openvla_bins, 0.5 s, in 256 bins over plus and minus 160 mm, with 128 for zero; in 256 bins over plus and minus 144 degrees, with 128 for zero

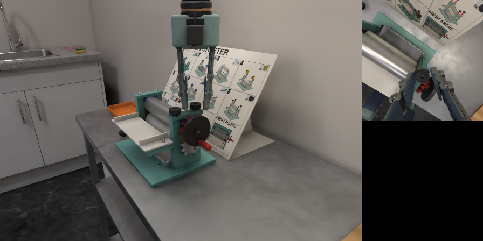R 33 -49 583, 2 92 40, 99 3 -10, 36. Base. Camera 1171, -2 -92 -40

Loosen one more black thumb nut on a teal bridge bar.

128 128 128 128 130 129 0 128 128 128
